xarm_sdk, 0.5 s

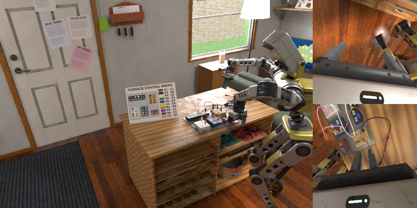R 423 -337 221, 21 28 -94, 51 -85 -14, 20. L 331 191 169, 0 0 -100, -72 -70 0, 110. Base. Camera 426 1515 990, 28 -85 -45, -96 -28 -5
right.set_servo_cartesian([423.5, -337.0, 221.2, -171.6, -18.8, 27.9])
right.set_gripper_position(151)
left.set_servo_cartesian([330.7, 190.5, 169.5, -179.8, 0.0, -45.7])
left.set_gripper_position(850)
base.move(0.0, 0.0, 0.0)

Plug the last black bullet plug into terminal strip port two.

right.set_servo_cartesian([375.3, -389.8, 221.7, -169.8, 1.8, 21.9])
